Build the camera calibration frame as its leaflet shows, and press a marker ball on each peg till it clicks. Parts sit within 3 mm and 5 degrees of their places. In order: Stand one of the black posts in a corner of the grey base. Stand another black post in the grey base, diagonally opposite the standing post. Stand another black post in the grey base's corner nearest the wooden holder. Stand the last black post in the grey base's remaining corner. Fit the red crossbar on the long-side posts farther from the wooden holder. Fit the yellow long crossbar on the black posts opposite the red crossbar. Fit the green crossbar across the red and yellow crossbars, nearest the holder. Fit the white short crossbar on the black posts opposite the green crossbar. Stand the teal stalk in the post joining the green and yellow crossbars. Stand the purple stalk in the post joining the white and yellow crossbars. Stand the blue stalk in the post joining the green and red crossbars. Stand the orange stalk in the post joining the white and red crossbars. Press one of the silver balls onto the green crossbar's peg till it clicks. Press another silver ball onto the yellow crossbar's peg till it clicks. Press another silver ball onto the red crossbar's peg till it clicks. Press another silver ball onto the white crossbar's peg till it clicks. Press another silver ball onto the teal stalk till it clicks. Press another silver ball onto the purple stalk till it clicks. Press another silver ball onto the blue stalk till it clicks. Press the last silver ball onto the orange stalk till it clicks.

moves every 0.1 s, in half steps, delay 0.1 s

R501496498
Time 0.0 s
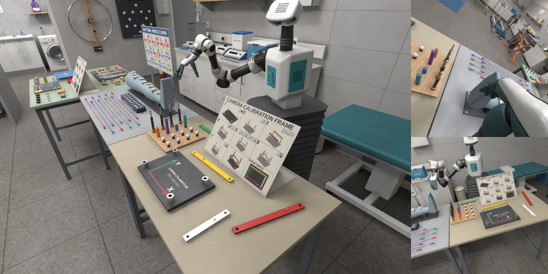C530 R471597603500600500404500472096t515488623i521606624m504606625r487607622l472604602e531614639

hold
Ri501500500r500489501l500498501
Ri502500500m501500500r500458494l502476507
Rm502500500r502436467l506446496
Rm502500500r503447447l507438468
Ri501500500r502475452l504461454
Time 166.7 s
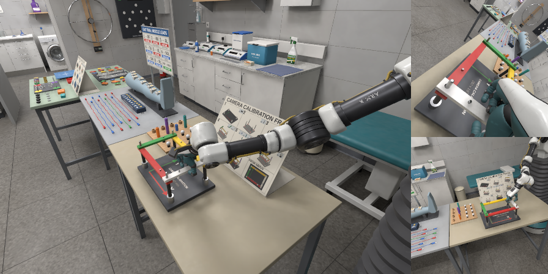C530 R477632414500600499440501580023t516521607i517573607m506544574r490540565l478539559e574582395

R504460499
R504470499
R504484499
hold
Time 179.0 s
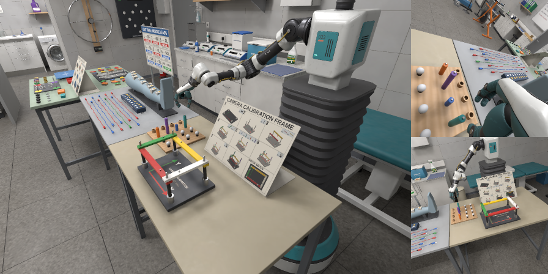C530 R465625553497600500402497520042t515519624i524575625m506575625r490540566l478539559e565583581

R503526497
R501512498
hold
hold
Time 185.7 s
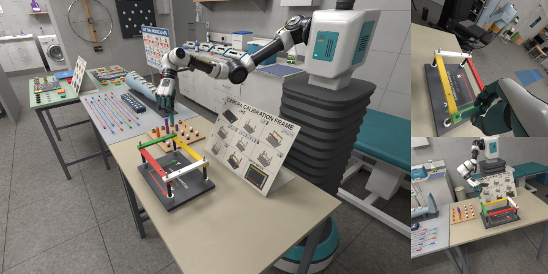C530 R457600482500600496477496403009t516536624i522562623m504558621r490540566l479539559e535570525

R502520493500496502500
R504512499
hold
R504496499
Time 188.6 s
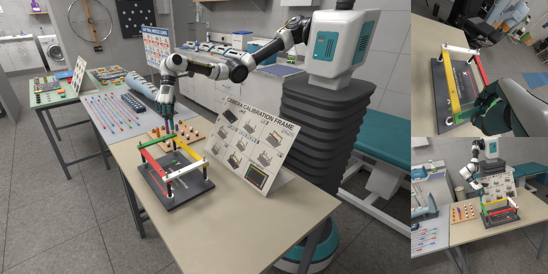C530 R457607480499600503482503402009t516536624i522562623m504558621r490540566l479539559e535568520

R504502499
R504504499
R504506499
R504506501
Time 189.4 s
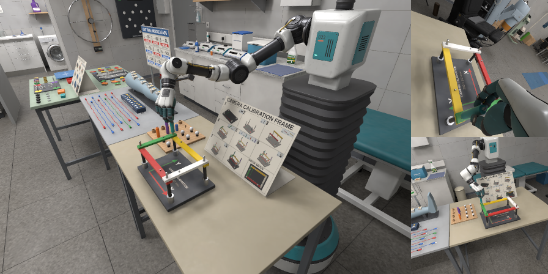C530 R457610480500600503482503402009t516536624i522562623m504558621r490540566l479539559e536569520

R504506499
R504506499
R504506499
R504506501
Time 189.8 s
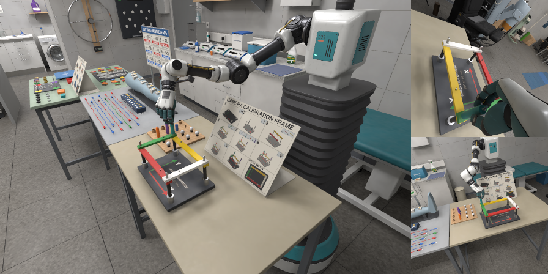C530 R457612480499600503482503402009t516536624i522562623m504558621r490540566l479539559e536569520

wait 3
Rt500507498i499496499m500497499
Rt500501500i500499500m500499500
Rt500498500i500502500m500502500
Rt500496500i500504500m500504500
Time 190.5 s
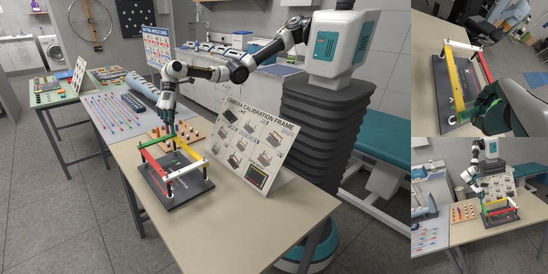C530 R457613480499600503482503402010t516536625i522563623m504558621r490540566l479539559e536569520

Rt500484499i500513501m500513502
Rt499482499i501518502m501520503
Rt499487500i501512502m501513504
Rt499495500i501502501m502505502
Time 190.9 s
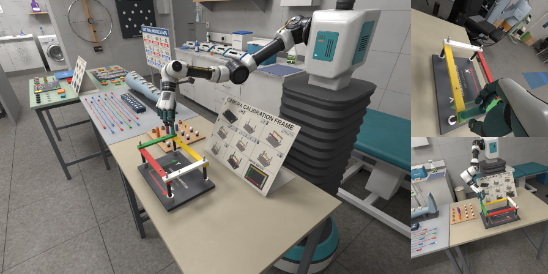C530 R457613480499600503482503402034t516523624i523574624m504570623r490540566l479539559e536569520

R504496499i501495500
hold
Ri500498500
R504494499
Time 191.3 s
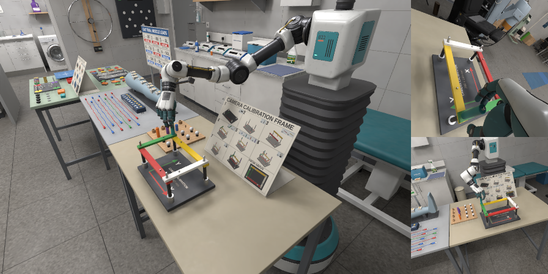C530 R457613480499600503482503402042t515518624i524575625m506575625r490540566l479539559e536569520

R504488499
R504478499
R502464501
R502450501
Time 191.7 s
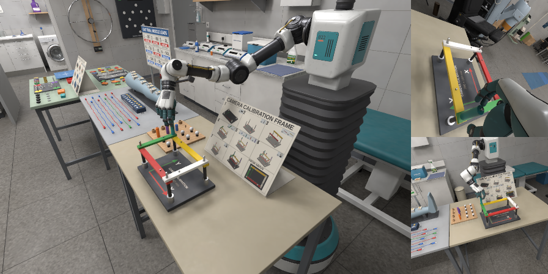C530 R457611480499600503482503402042t515518624i524575625m506575625r490540566l479539559e536569520

R500438510500508500500
R498432525498522500500
R489442548498532500500
R484460570498536500500
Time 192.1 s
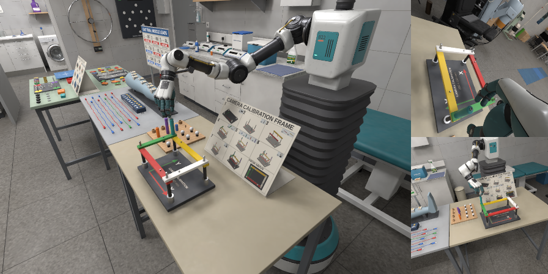C530 R456600483499600502473502404042t515518624i524575625m506575625r490540566l479539559e535569522

R479480581498536500500
R476490588498536500500
R476496586498536500500
R478500586498536500500
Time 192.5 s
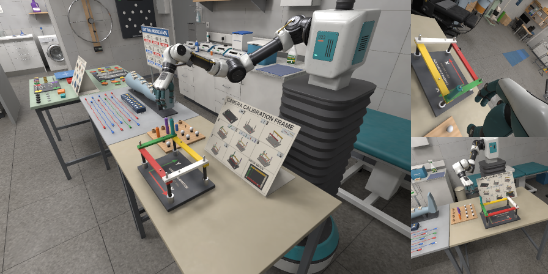C530 R451597499499600501451501413042t515518624i524575625m506575625r490540566l479539559e536571533

R479508583499536502500
R480516585499538502500
R481530581499536502500
R482540577499536502500
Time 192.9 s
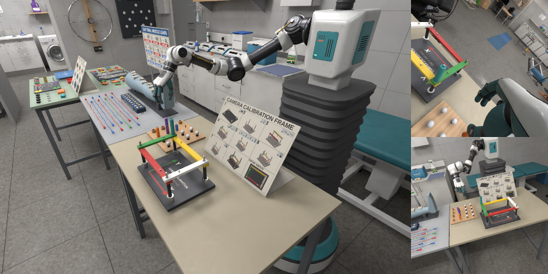C530 R446599515499600500430499428042t515518624i524575625m506575625r490540566l479539559e537573545

R483552566499536502500
R486562559499536502500
R488568552499536502500
R491570548499536502500
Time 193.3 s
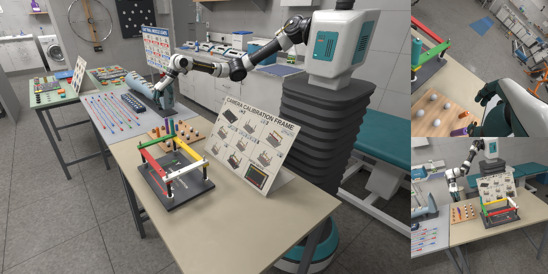C530 R442611528498600499415497447042t515518624i524575625m506575625r490540566l479539559e541576553

R493564537500532502500
R496554526500524502500
R499542515500514502500
R501532506
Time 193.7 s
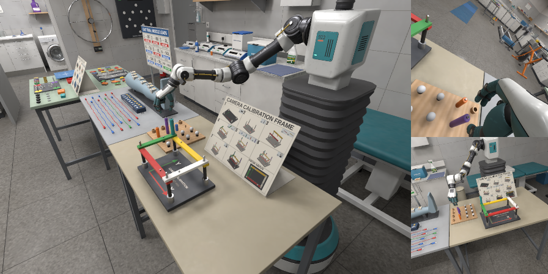C530 R440623535497600499407496464042t515518624i524575625m506575625r490540566l479539559e544580553

R502520501
R504506499
R504498499
hold
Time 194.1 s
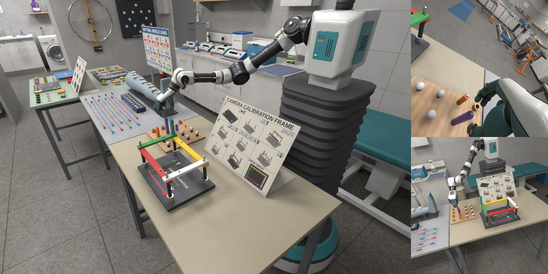C530 R440627536497600499406496465042t515518624i524575625m506575625r490540566l479539559e544581552

hold
R504514499t500505500i500496500m500496500
R504536499
R504550499t500502500i500499500m500500501
R503548497t500508499i500497500m500497500r500500499l500500499
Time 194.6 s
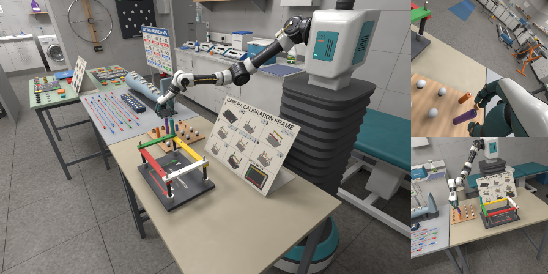C530 R440632536497600499406496465035t515522624i524572625m506571625r490540566l479539559e545581551

R503534497t500503500i500499500m500499500r500501500l501500500
R504520499t500508498i500495499m500495498r500500498l500500499
Rt500497500i500500501m500500501r500500501l500500501
Ri500501500m500501500l500500501
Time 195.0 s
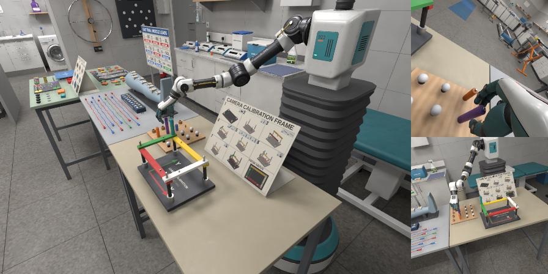C530 R440639536497600499406496465027t516528623i524569625m506569624r490540565l479539559e544581548

R504496499m500502501
hold
hold
Rt500506501i498497500m498496501
Rt500509500i499492498m498492497
